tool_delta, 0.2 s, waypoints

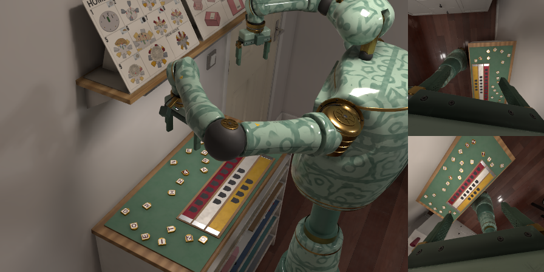R 209 793 1538, 1 100 1, 90 -1 44, 110. L -37 792 1036, 0 100 0, -70 0 72, 110. Base. Camera 1407, 2 61 80, 100 -3 0

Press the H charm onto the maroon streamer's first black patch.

R501501500501501501500 L499501500500501499500 B530410420
